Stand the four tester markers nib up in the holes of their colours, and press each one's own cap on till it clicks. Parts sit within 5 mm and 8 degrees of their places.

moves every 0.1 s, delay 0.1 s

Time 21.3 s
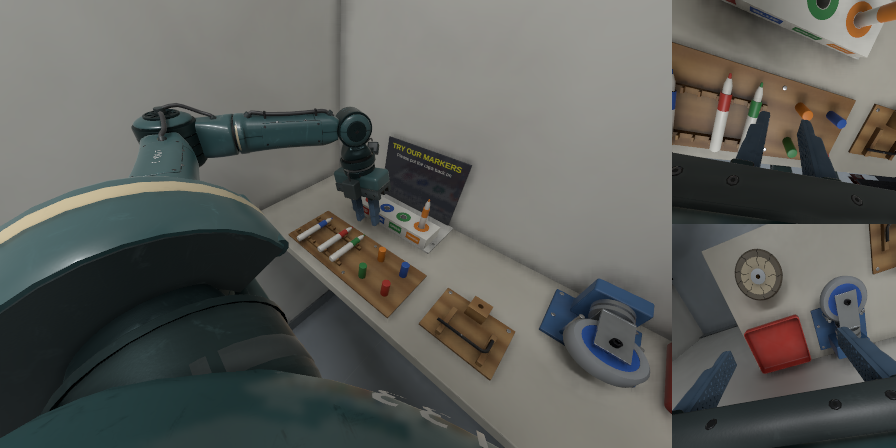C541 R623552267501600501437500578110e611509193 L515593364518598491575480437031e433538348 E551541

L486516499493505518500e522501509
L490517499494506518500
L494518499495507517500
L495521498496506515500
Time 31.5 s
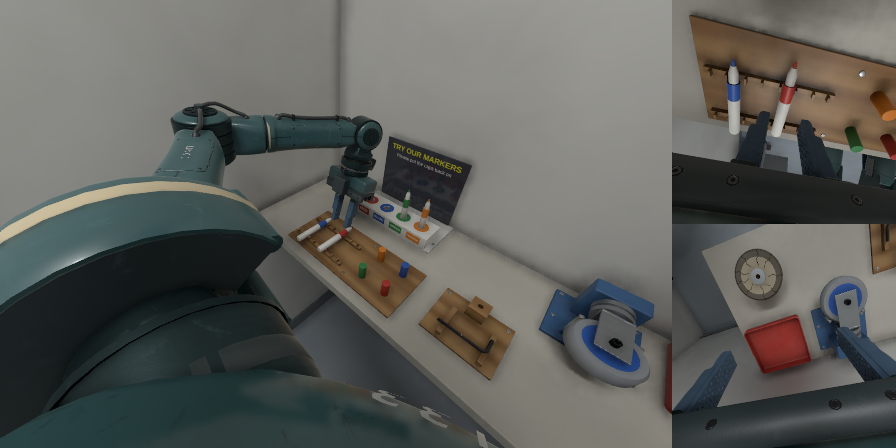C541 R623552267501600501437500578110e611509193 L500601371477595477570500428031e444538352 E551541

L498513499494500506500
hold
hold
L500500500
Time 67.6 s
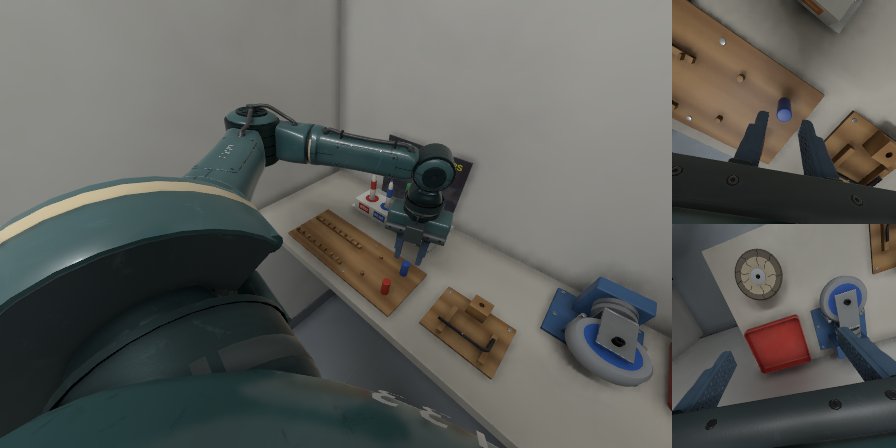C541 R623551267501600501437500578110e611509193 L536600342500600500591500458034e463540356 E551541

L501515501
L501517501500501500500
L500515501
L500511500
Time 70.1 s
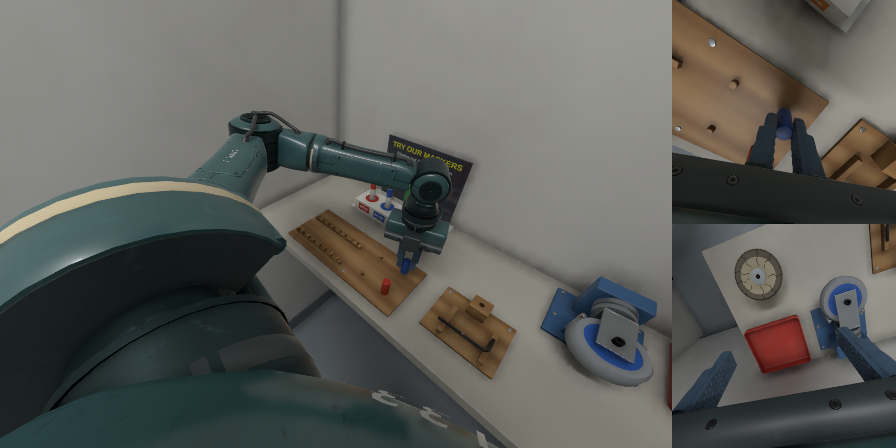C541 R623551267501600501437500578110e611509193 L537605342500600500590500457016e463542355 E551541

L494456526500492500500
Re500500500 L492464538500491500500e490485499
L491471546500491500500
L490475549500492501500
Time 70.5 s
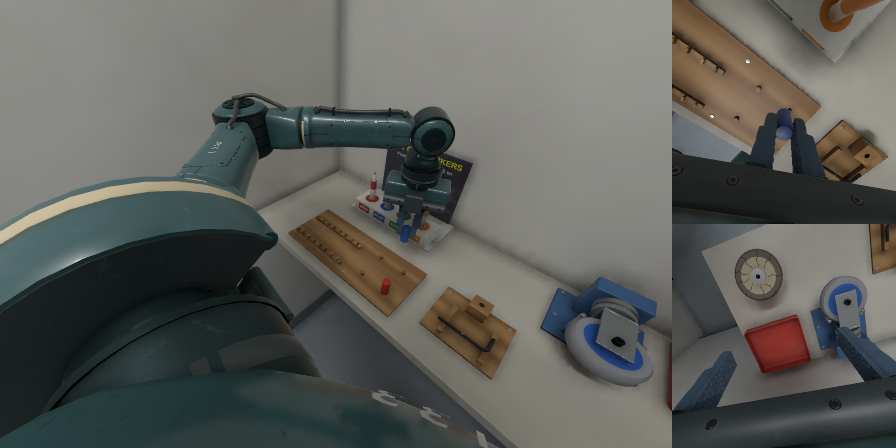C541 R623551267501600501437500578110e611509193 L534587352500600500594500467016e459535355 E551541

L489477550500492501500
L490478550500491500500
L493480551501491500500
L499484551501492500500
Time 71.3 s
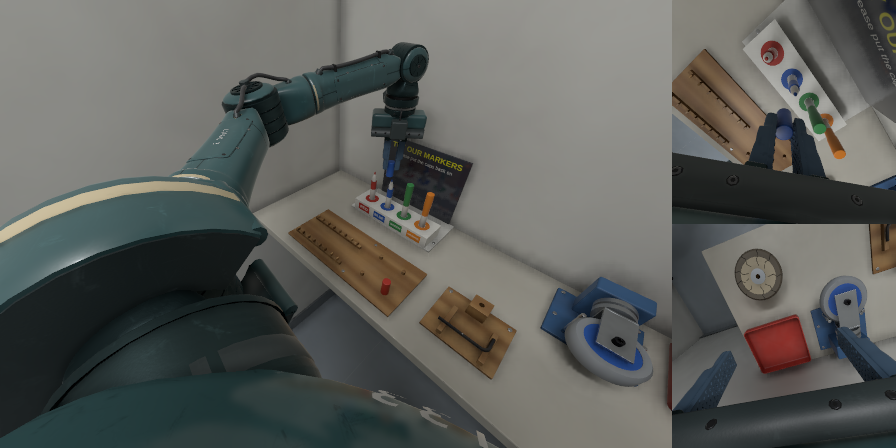C541 R623551267501600501437500578110e611509193 L532572392500600499599500489016e467530355 E551541

L503502502
hold
hold
hold
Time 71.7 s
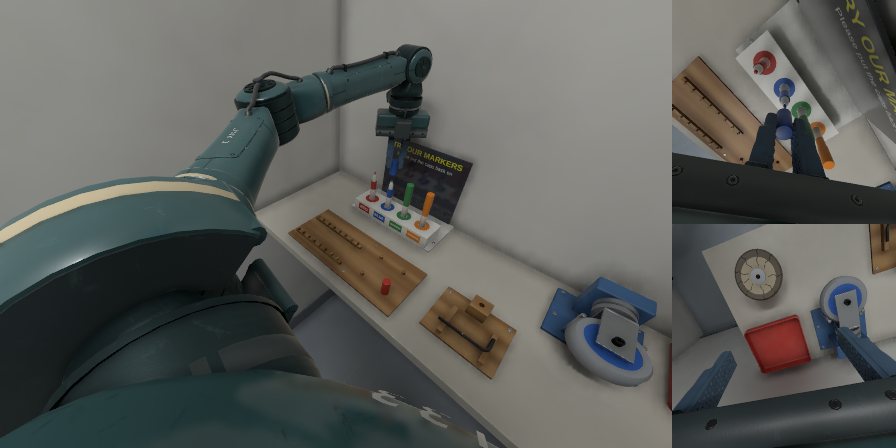C541 R623551267501600501437500578110e611509193 L534573395500600500600500490016e471530355 E551541

L500507500
L500515501500500501500
L500520501
L501520501
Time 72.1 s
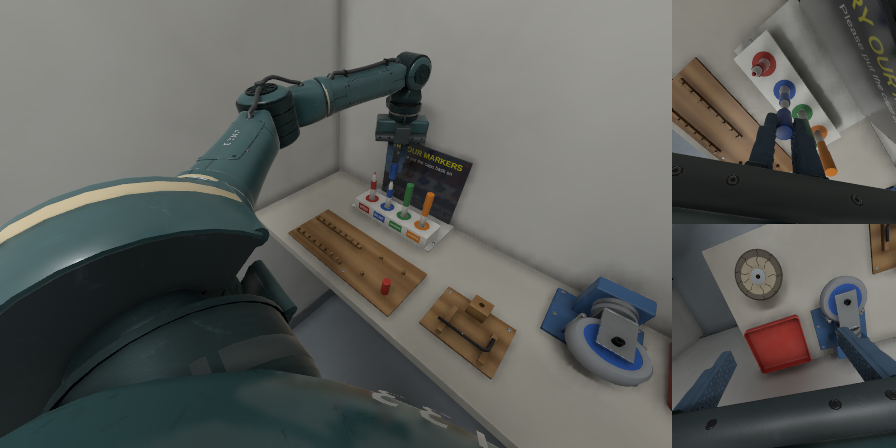C541 R623551267501600501437500578110e611509193 L534577395499600500600500490016e471531355 E551541

L500520500
L500520500
L500518500
L500515500
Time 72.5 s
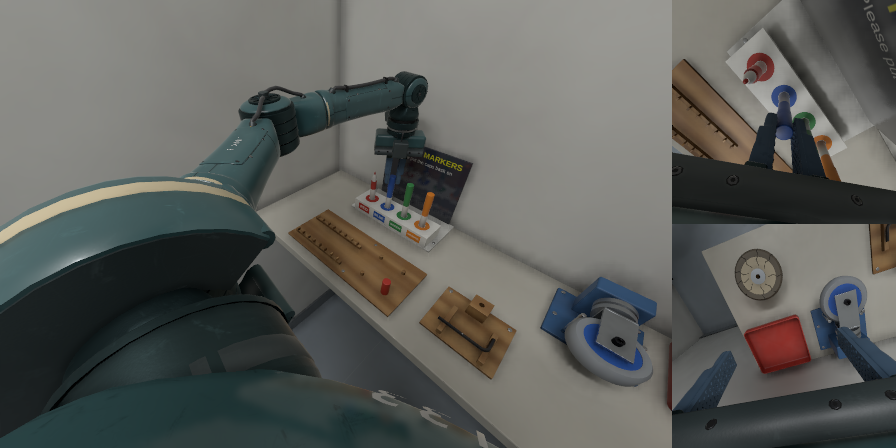C541 R623551267501600501437500578110e611509193 L534585395500600500600500490016e471535356 E551541

L499516500
L499517501
L499513501
L499508501
L499502500
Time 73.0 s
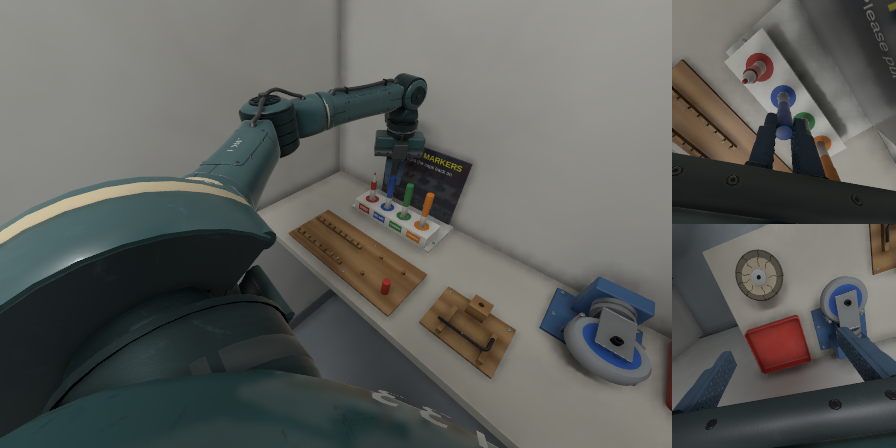C541 R623551267501600501437500578110e611509194 L534585396500600500600500490016e471535356 E551541

L499496500
L499495500
hold
hold
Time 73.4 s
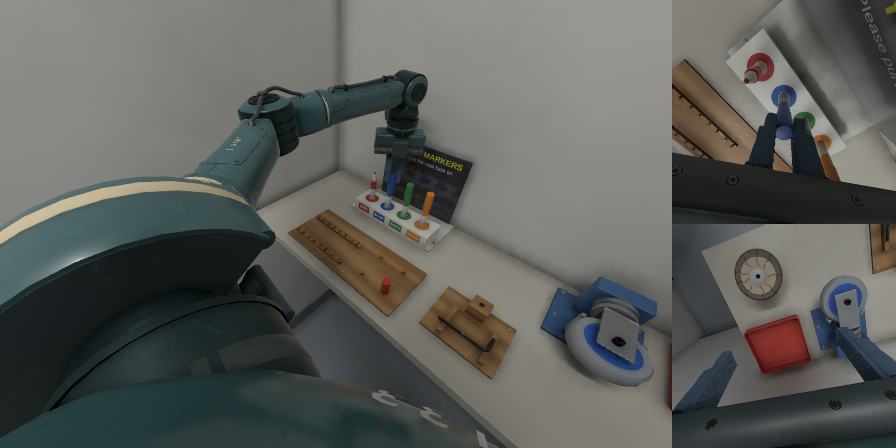C541 R623551267501600501437500578110e611509193 L534584395500600500600500490016e470535356 E551541

L500499500
L500500500
L500502500
L500505500
hold
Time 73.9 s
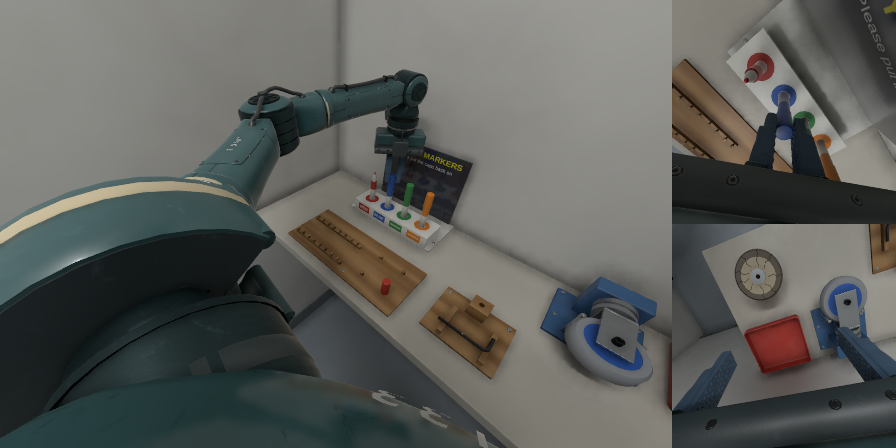C541 R623551267501600501437500578110e611509193 L534584395500600500600500490016e470535356 E551541

hold
hold
L500500500500500500517
hold
hold
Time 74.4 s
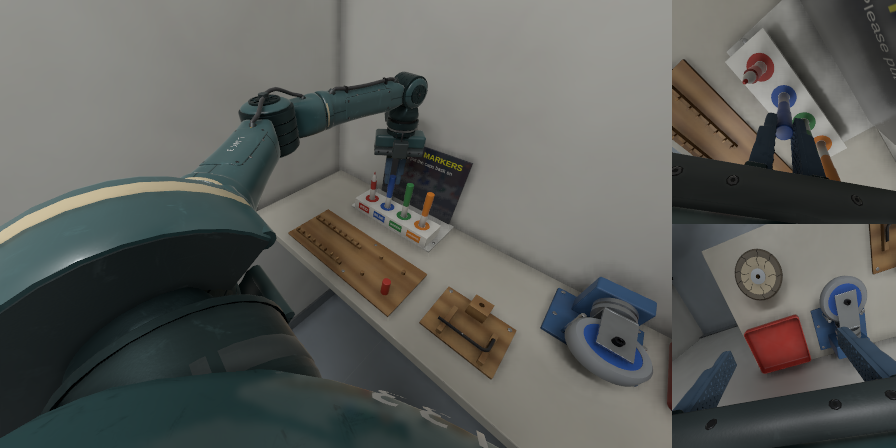C541 R623551267501600501437500578110e611509193 L534585395500600500600500490018e470535356 E551541

hold
hold
hold
L499493497
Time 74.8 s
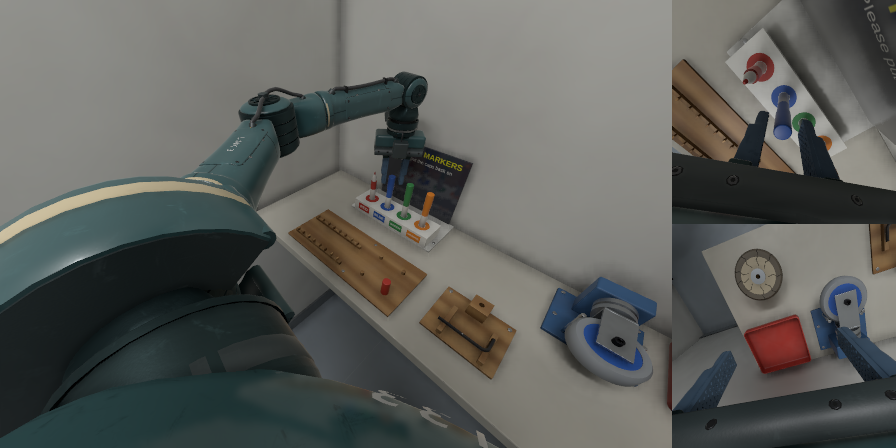C541 R623551267501600501437500578110e611509193 L534585395500600500600500490033e470535356 E551541

L499479493500499500500e494489499
L497474480500497500500
L494484462500494500500
L492496450500493500500
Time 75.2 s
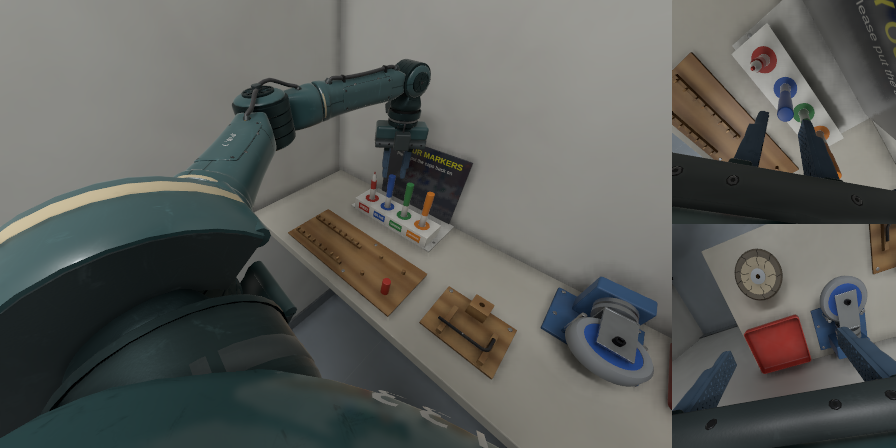C541 R623551267501600501437500578110e611509193 L533578391500600500600500492033e468532356 E551541

L491504447500493500500
L491507446500493500500
L491508445499493500500
L491508445499492500500e486500498
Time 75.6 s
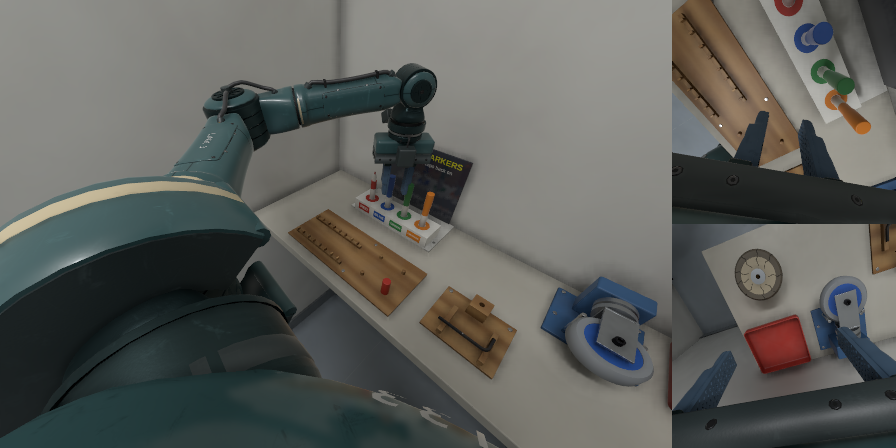C541 R623551267501600501437500578110e611509193 L530578370500600501600500503033e457533355 E551541

L491508446499492500500
L492508446499493500500
L492511446499493500500
L492519452499493500500
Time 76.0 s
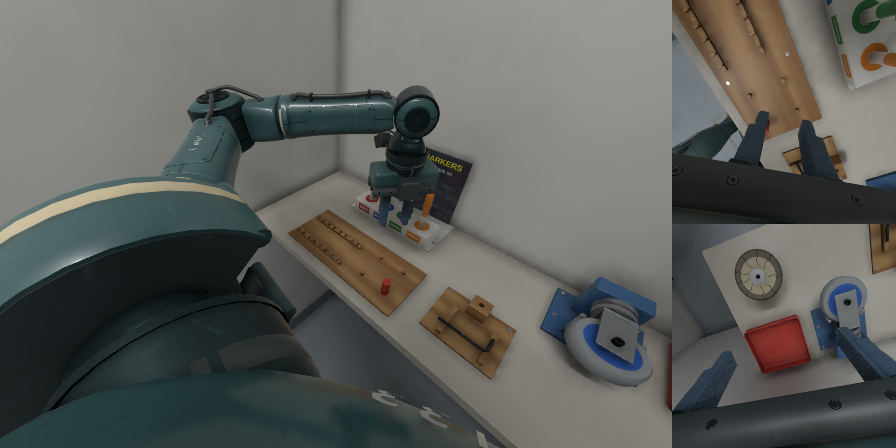C541 R623551267501600501437500578110e611509193 L526582347500600501599500513033e452534354 E551541

L494532462499493500500
L496539475499494500500
L498537488499495500500
L499526496
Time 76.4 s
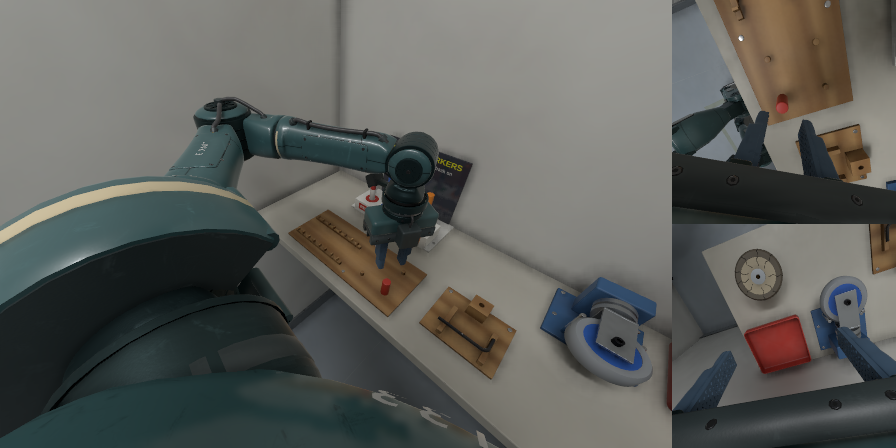C541 R623551267501600501437500578110e611509193 L524594331500600501597500523033e453538355 E551541

L500512499
hold
L500500501e501495500
L500500501e501496500
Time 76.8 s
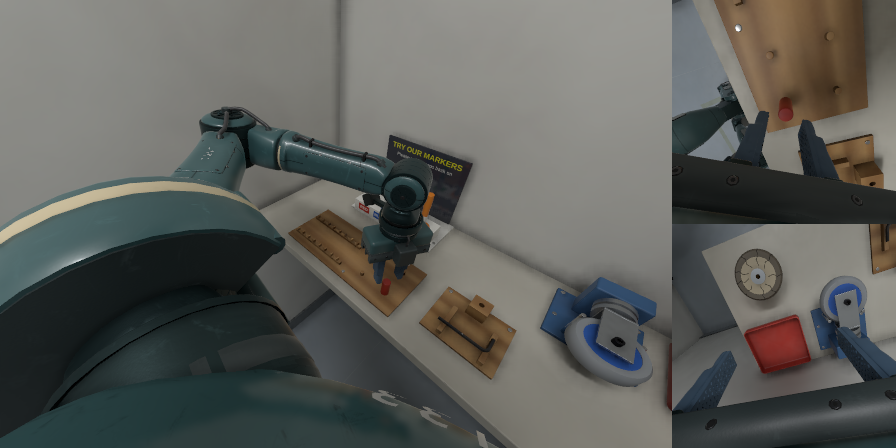C541 R623551267501600501437500578110e611509193 L524600330500600500597500525033e453540355 E551541

hold
hold
L500508501
L501516501
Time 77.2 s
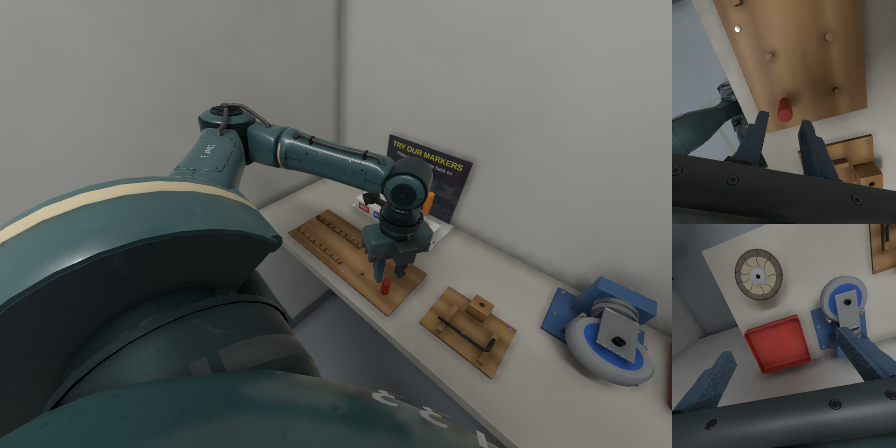C541 R623551267501600501437500578110e611509193 L524600330500600500597500525033e453539355 E551541

L501518501
L500515500
L500511500
L500509500
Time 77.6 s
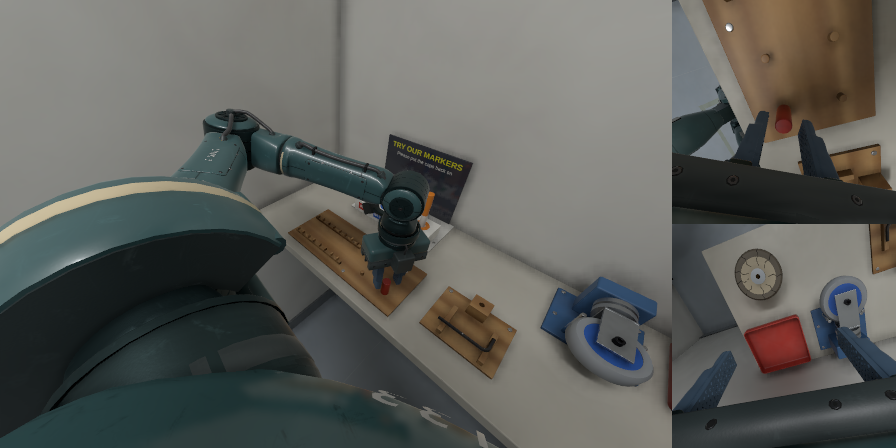C541 R623551267501600501437500578110e611509193 L524606330500600500597500525033e454541355 E551541

L500505500
hold
hold
hold
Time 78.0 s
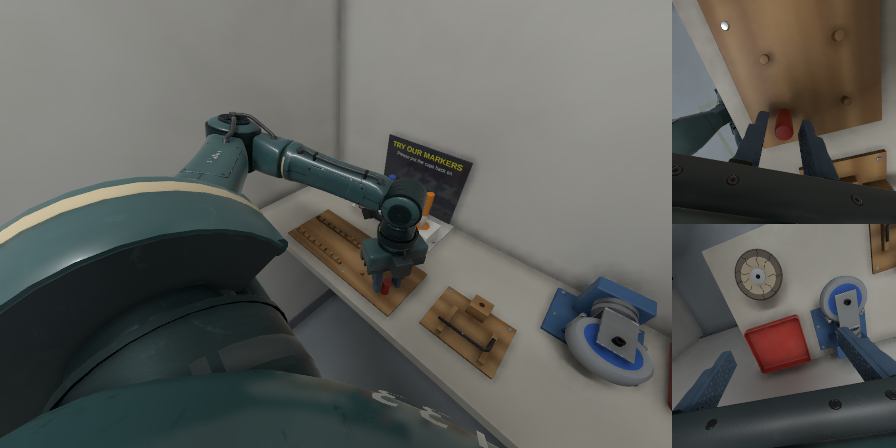C541 R623551267501600501437500578110e611509193 L524609330500600500597500525033e454542355 E551541

L500500500500500500466
hold
hold
hold
hold
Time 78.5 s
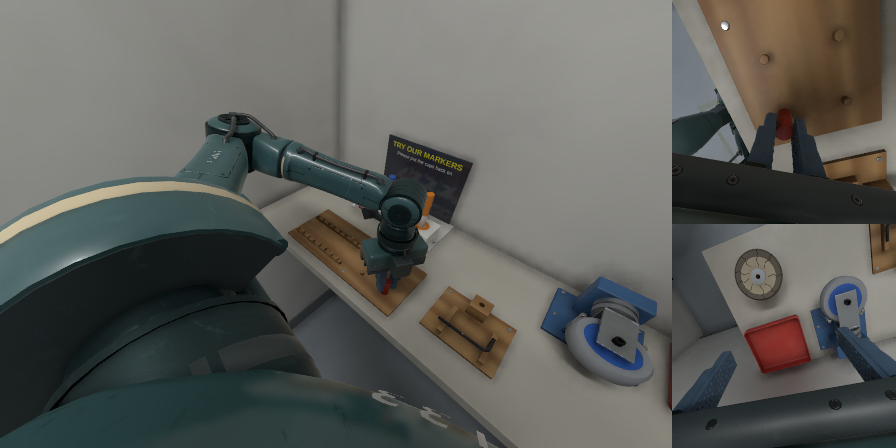C541 R623551267501600501437500578110e611509193 L524609330500600500597500525017e454542355 E551541

hold
L500492500
L500478500500499500500
L500465506500496500500
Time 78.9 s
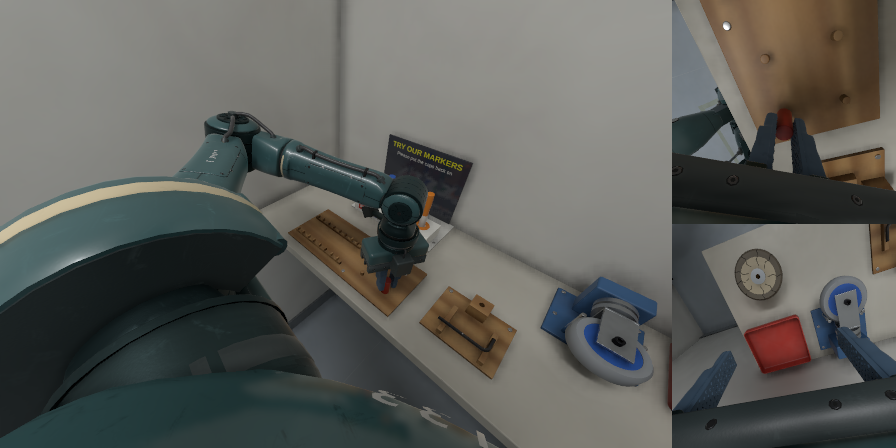C541 R623551267501600501437500578110e611509193 L524607330500600500597500525017e454542354 E551541

L499458515500491501500
L497460527500487501500
L496468538500485500500
L495477547500485500500
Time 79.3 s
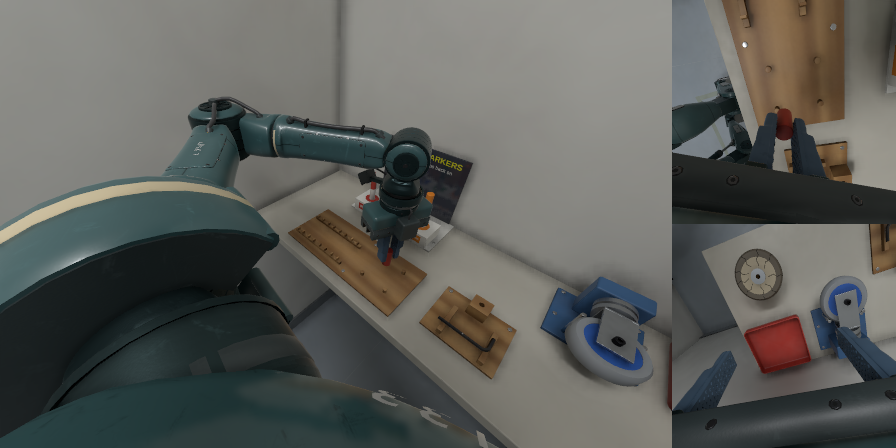C541 R623551267501600501437500578110e611509193 L523590338500600500592500539017e451537354 E551541

L495482551500486500500e492492497
L495484551501486500500
L495484551501486500500
L495484552501485500500
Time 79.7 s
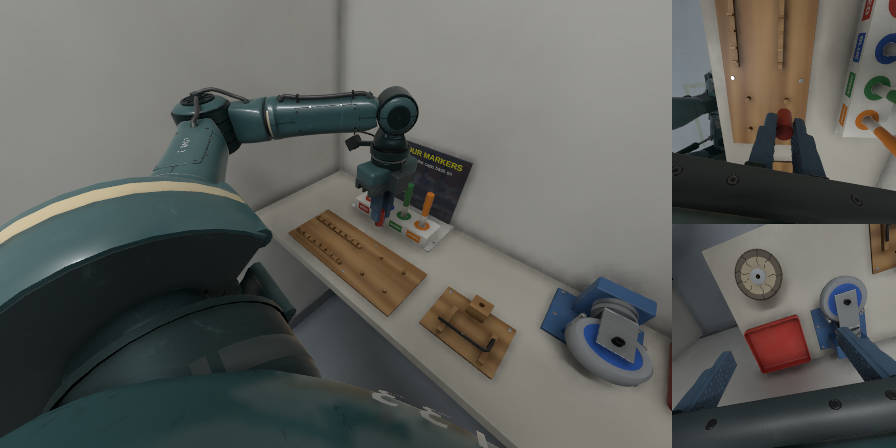C541 R623551267501600501437500578110e611509193 L521582359500600500582500557017e446534353 E551541

L495484552500485500500
L496485551501486500500
L496485551501486500500
L499487552501486500500
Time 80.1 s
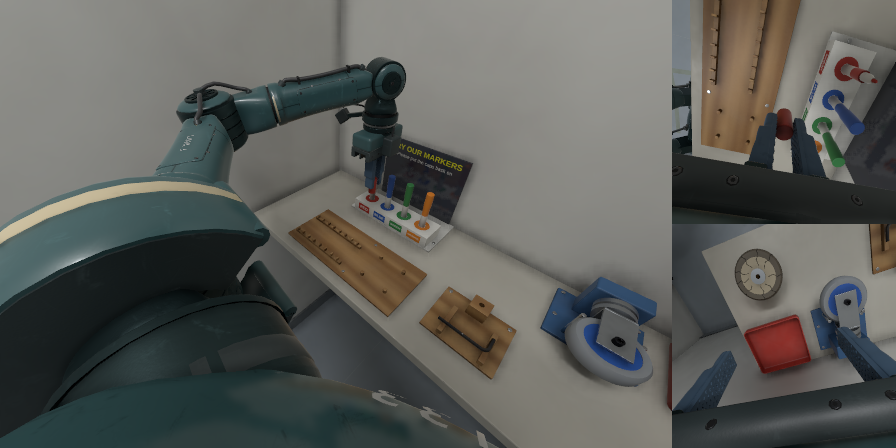C541 R623551267501600501437500578110e611509193 L519576381501600499568500574017e449533354 E551541

L505490551501486500500
L512496544501488501500e536492503
L517503534501491501500
L515505521501495500500
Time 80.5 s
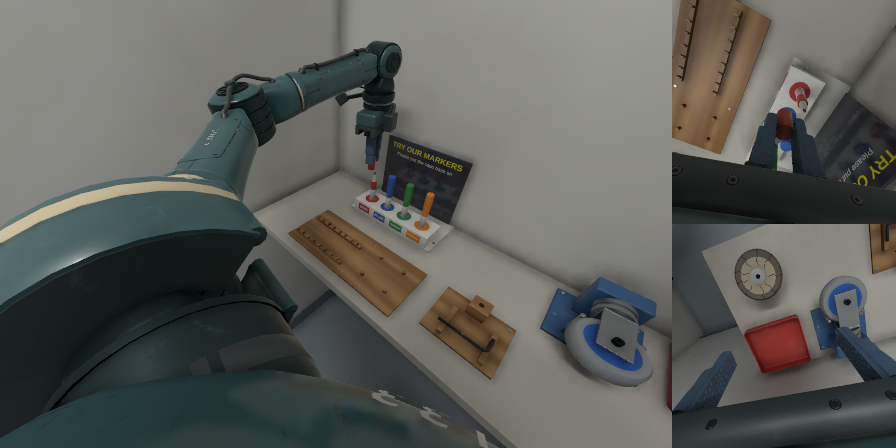C541 R623551267501600501437500578110e611509193 L521573401500600499553501585017e460531355 E551541

L508504509
L503501502
hold
hold
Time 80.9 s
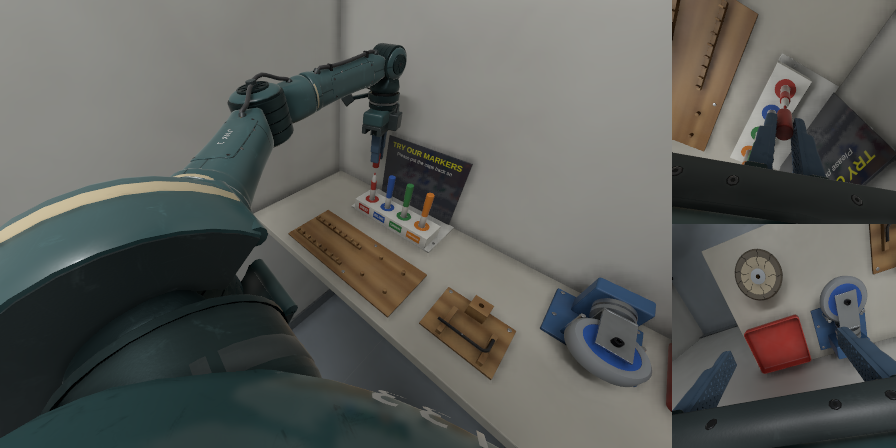C541 R623551267501600501437500578110e611509193 L524574405501600500550500587017e468531356 E551541

hold
L500508501
L501516501
L500520501500500501500
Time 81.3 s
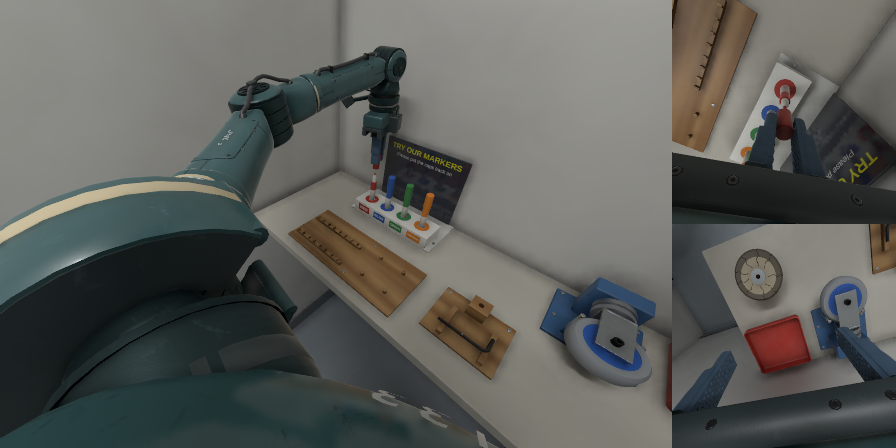C541 R623551267501600501437500578110e611509193 L524576405501600500550500586017e468531356 E551541

L500520501
L500520500
L500519500
L500517500
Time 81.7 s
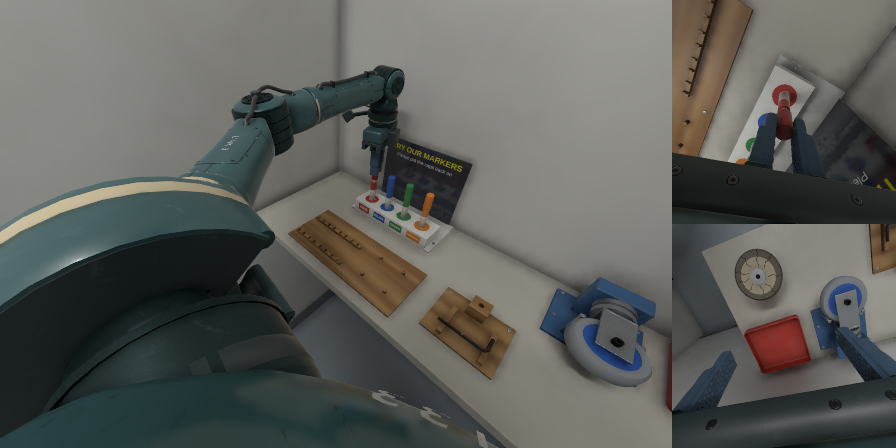C541 R623551267501600501437500578110e611509193 L524584405500600500550500586017e468534356 E551541

L500514500
L499516500
hold
L498512501
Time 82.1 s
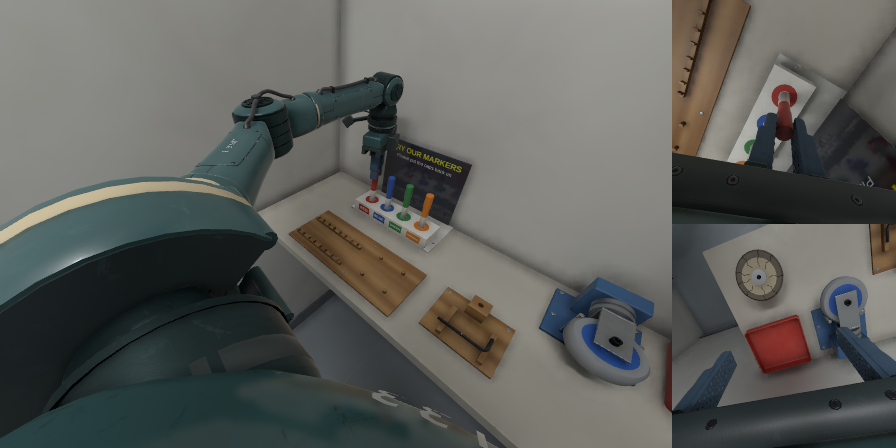C541 R623552267501600501437500578110e611509194 L525586405501600501550499586017e468536356 E551541

L499506501
L499500501
L499494500
L499493500
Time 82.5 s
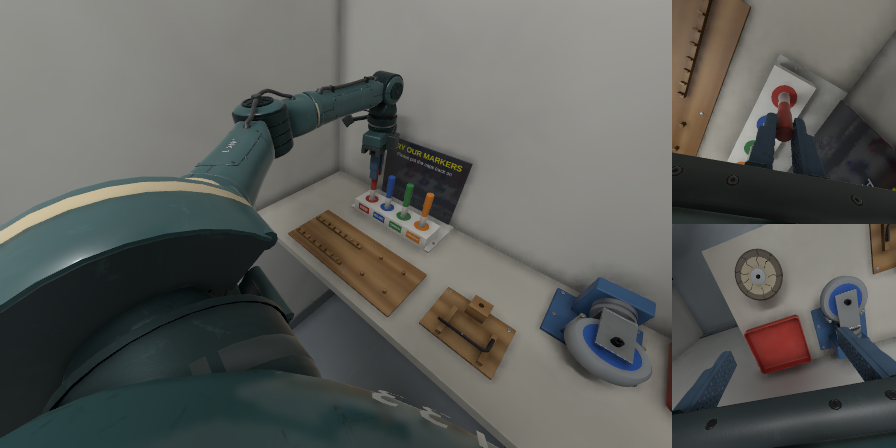C541 R623552267501600501437500578110e611509193 L524586405500600500550500586017e468536356 E551541

hold
hold
L500499500
L500500500
L500503500
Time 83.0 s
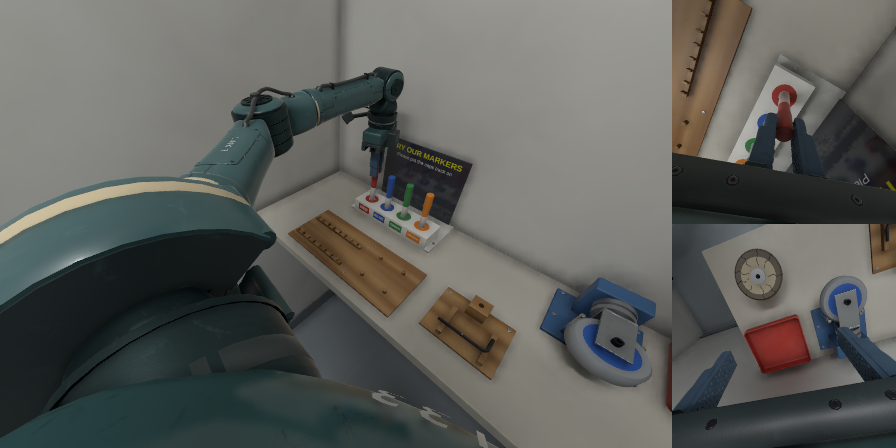C541 R623551267501600501437500578110e611509193 L524584405500600500550500586017e468535356 E551541

L499507500
L499506500
hold
hold
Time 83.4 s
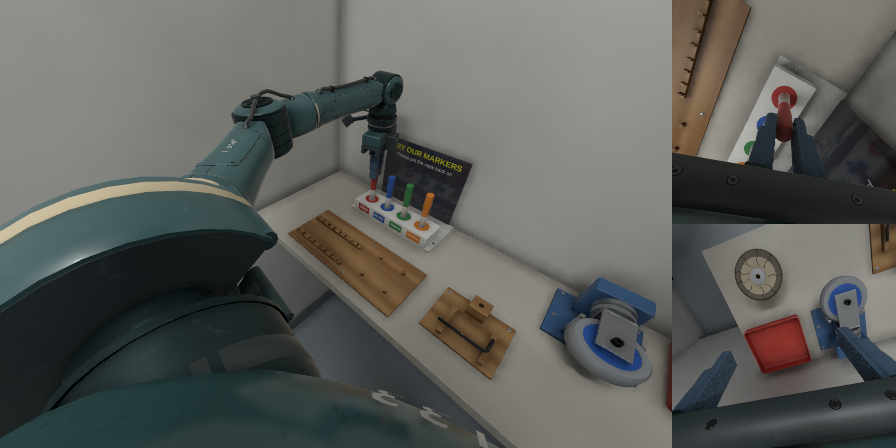C541 R623551267501600501437500578110e611509193 L524586405500600500550500586017e468536356 E551541

L500500500500500500533
hold
hold
hold
